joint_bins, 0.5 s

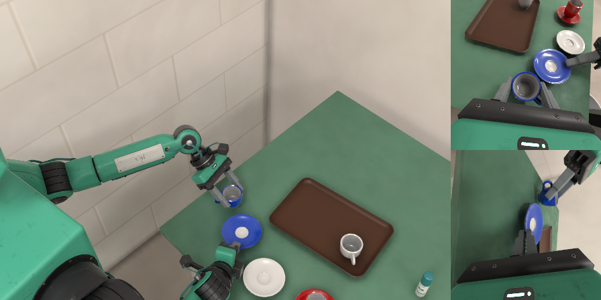R joints -18 -9 0 110 -155 37 -129, 508 -146 33, 82 29 -49, 47 17 87, 3. L joints 33 7 -38 71 -119 70 -59, 624 -47 59, 3 -68 -73, -100 -6 1, 57. Torso joints 771. Camera -41 -619 1326, 48 42 -77, 62 -79 -5

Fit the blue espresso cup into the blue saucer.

168 155 119 129 159 181 122 0 126 123 134 185 76 139 227 109 128
